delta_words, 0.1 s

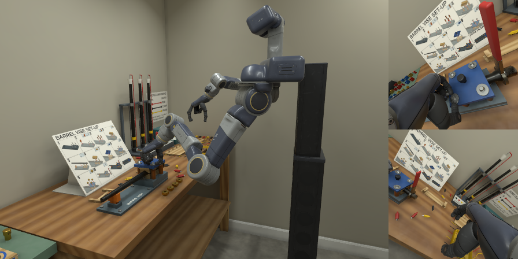R 16 226 1397, 0 100 1, -93 0 37, 69, tips 15 5 125, 24 89 126, 6 89 126, -10 40 66, -21 39 59. L -201 395 1122, 0 100 0, 99 0 -13, 11, tips 17 -28 107, 18 -63 108, 7 -44 67, -10 -42 60, -21 -41 54. Base. Camera 501, 0 20 98, 100 2 0

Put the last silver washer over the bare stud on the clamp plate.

R right 0t500500500i500500500m500500500r500500500l500500500 L right 0 open 1t500502500i500498500m500499499r500500500l500500500 B500500500
